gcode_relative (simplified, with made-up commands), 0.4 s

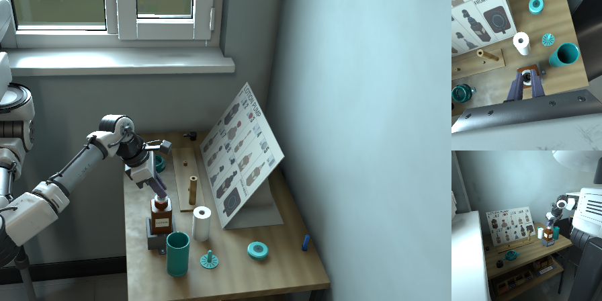R 624 -89 184, 47 2 -88, 4 -100 0, 16. Base. Camera 630 -1057 1034, 13 80 -59, 99 -10 8

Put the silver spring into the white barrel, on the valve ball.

G91 G1 X-0.1 Y0.2 Z-0.3 A0.0 B0.0 C0.0 S31.2
